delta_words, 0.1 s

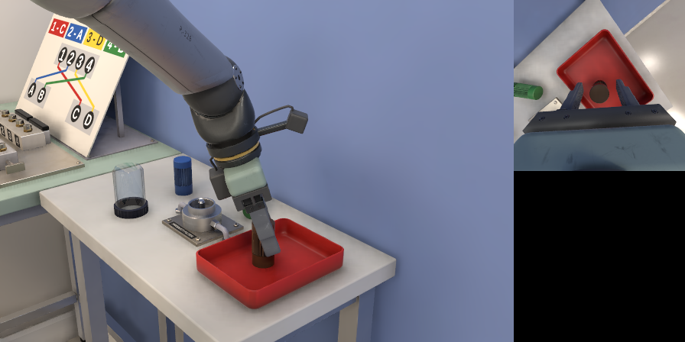R 15 394 727, 31 95 3, 11 0 -99, 62. Camera 444, 0 38 92, 100 0 0

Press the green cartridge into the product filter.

R left 2 up 26 tipaway 0
